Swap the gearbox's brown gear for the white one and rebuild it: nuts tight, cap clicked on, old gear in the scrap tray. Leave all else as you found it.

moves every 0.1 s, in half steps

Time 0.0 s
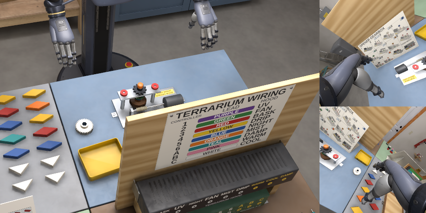C550 R448812564500600500546500411096t515488623i521606624m504606625r487607622l472604602e371767633 L566804596500600500454500589096t515512623i521394624m504394625r487393622l472396602e597790678

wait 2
Li501500500r500511501l500502501
Li502500500m501500500r500542494l502524507
Li502500500m502500500r502563467l506554496
Lr503551448l507561468
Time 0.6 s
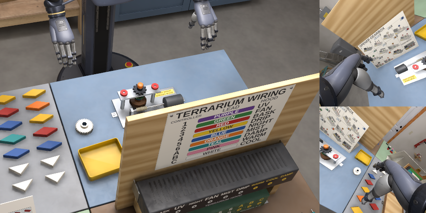C550 R448812564500600500546500411096t515488623i521606624m504606625r487607622l472604602e371767633 L566804596500600500454500589096t515512623i523395624m505394625r488437614l474423609e597790678

Ll504538454
Ll502511463
Ll500500484
Lr500500495l501500494
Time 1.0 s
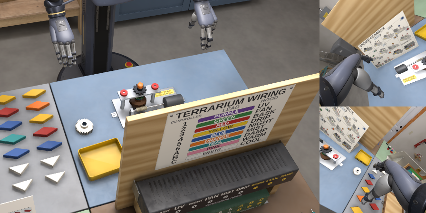C550 R448812564500600500546500411096t515488623i521606624m504606625r487607622l472604602e371767633 L566804596500600500454500589096t515512623i523394624m506394625r490460571l479461562e597790678

Rm500498500 Ll500500498
Ri498500500m500481499r500489501l500498501 Lr500499497
Ri496500500m500456485r500458494l502476507
Ri495500500m502445462r502437467l506446496
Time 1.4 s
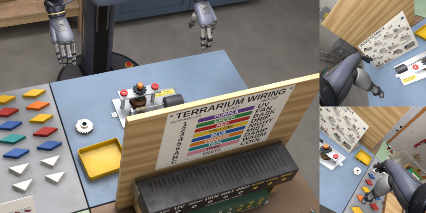C550 R448812564500600500546500411092t515488623i519606624m504584623r487590622l472598605e371767633 L566804596500600500454500589096t515512623i523394624m506394625r490460567l479461560e597790678

Rm502459456r503449447l507439468
Ri498500500m502482469r502476456l505461455
Rl501489465
Rm500499493r500500496l500501484
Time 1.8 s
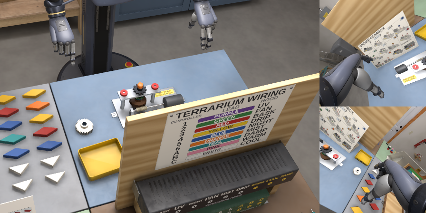C550 R448812564500600500546500411071t515488623i516605624m506544579r490539571l478538566e371767633 L566804596500600500454500589096t515512623i523394624m506394625r490459567l479461560e597790678

Rr500500498l500501494
Rr500501496l501500497
R494500499500502500500
R486502497500504498500r500500498
